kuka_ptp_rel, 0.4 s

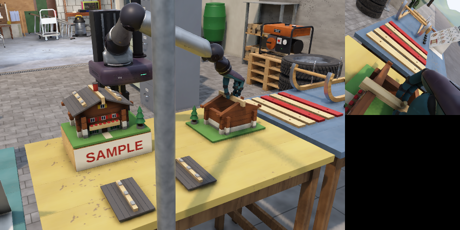R joints 7 66 64 91 -43 30 -33, 459 383 156, 0 2 -100, -1 100 2, 22, tips 14 27 125, 23 64 125, 6 64 126, -10 43 57, -22 41 52. Torso joints 792. Base. Camera 1502 -489 616, -81 44 -38, 48 88 0

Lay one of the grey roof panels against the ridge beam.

PTP_REL {A1 0.28, A2 -0.46, A3 0.42, A4 0.10, A5 0.31, A6 0.44, A7 -0.01}
GRIP(32.0)
SET_thumb({thumb_x 0.5, thumb_y -3.5, thumb_z -0.1})
SET_index({index_x 0.0, index_y 4.4, index_z 0.0})
SET_middle({middle_x 0.2, middle_y 4.2, middle_z 0.0})
SET_ring({ring_x 0.1, ring_y -0.5, ring_z 4.2})
SET_little({little_x -0.2, little_y -0.3, little_z 2.6})
